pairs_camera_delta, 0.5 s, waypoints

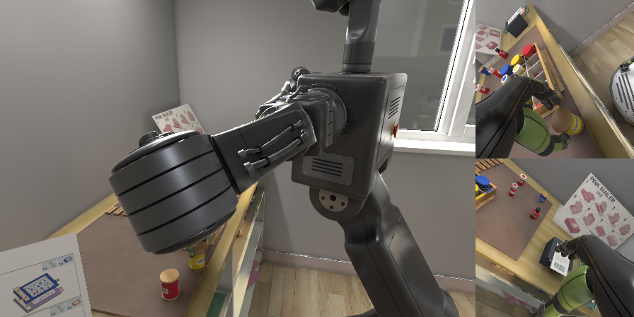R 141 -134 1145, 1 94 33, -97 -7 22, 96, tips 15 -12 123, 21 106 124, 4 106 125, -13 107 122, -28 104 102. L -101 210 686, 0 94 33, -22 32 -92, 47, tips 15 -16 124, 24 -78 126, 6 -78 126, -10 -41 66, -21 -40 59. Base. Camera 1301, 0 -94 -33

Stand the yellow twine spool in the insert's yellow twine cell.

R: position x=+0 y=+0 z=+0 | L: position x=+0 y=+17 z=+6 rotation rx=-0.1 ry=+0.0 rz=+0.1 grip=-16 thumb thumb_x=+0 thumb_y=-8 thumb_z=+0 index index_x=+0 index_y=+10 index_z=+0 middle middle_x=+0 middle_y=+10 middle_z=+0 ring ring_x=+0 ring_y=+0 ring_z=-1 little little_x=+0 little_y=+0 little_z=+0 | base forward=+0 left=+0 turn_left=+0.0
